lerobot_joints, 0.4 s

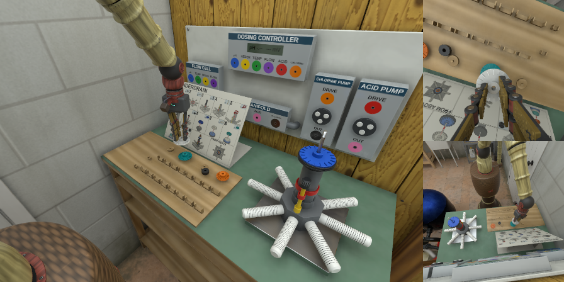R joints -8 30 32 74 1 42 -1, 680 100 127, 2 1 -100, -16 99 1, 22. Torso joints 289. Base. Camera 112 -348 571, 73 39 -56, 45 -89 -3
{"j1.pos": -8.5, "j2.pos": 30.4, "j3.pos": 32.2, "j4.pos": 73.9, "j5.pos": 0.7, "j6.pos": 42.1, "j7.pos": -1.2, "grip.pos": 16, "t1.pos": 289.3, "forward.pos": 0.0, "left.pos": 0.0, "turn_left.pos": 0.0}

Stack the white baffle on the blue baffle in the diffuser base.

{"j1.pos": 0.4, "j2.pos": 22.5, "j3.pos": 31.9, "j4.pos": 79.6, "j5.pos": 0.0, "j6.pos": 44.9, "j7.pos": 0.1, "grip.pos": 10, "t1.pos": 289.3, "forward.pos": 0.0, "left.pos": 0.0, "turn_left.pos": 0.0}
